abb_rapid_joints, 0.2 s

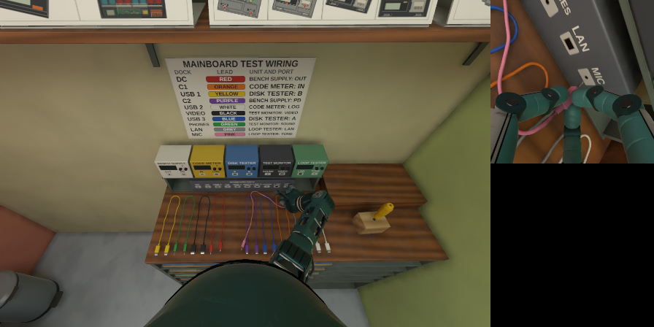R joints 37 28 57 40 -90 3, 582 -202 65, 75 3 -67, 38 -84 38, 7, tips 0 -14 152, 7 4 150, -12 7 152. Torso joints 807. Base. Head 0 50. Camera 107 0 848, 64 0 -77, 0 -100 0
MoveAbsJ [36.9,27.7,56.7,40.4,-90.3,2.8], vmax, fine, tool0;
g_MoveTo 7.3;
Set_thumb [0.0,-13.7,152.1];
Set_index [7.3,4.2,150.0];
Set_middle [-11.9,6.9,152.5];
Set_torso [807.3];
Set_base [0.0,0.0,0.0];
Set_head [0.0,50.0];

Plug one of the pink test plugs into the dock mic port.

MoveAbsJ [36.7,27.6,56.7,40.7,-89.4,5.1], vmax, fine, tool0;
g_MoveTo 0.0;
Set_thumb [0.0,-10.4,150.8];
Set_index [7.9,4.0,150.3];
Set_middle [-6.9,2.9,150.0];
Set_base [-0.1,0.0,0.0];
Set_head [0.0,49.9];
